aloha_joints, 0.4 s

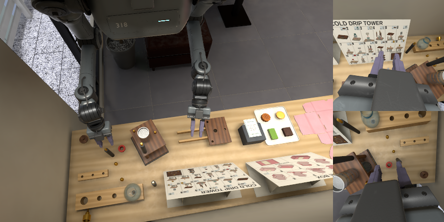R joints -31 1 4 120 -16 -70 10, 321 -250 292, 33 3 -94, 6 -100 -1, 40. L joints -41 -3 -4 124 -8 -30 -10, 358 167 357, 79 -18 -59, -26 -96 -5, 26. Torso joints 747. Base. Camera 604 -8 1164, -42 7 -90, 15 99 0
[-0.718, -0.051, -0.062, 2.164, -0.146, -0.524, -0.179, 0.28, -0.539, 0.021, 0.074, 2.102, -0.277, -1.214, 0.172, 0.42, 0.747, 0.000, 0.000, 0.000]

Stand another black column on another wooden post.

[-0.718, -0.052, -0.063, 2.165, -0.146, -0.525, -0.179, 0.28, -0.482, 0.039, 0.146, 1.847, -0.282, -1.088, 0.167, 0.42, 0.747, 0.000, 0.000, 0.000]
